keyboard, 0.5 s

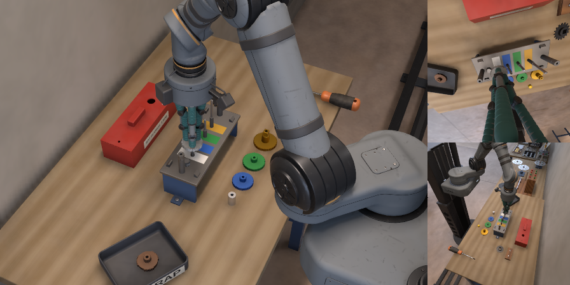R -44 927 853, 0 100 0, -8 0 100, 11. Base. Camera 1059, 0 74 67, 100 0 0

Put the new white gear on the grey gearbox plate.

> a1 f31 x5
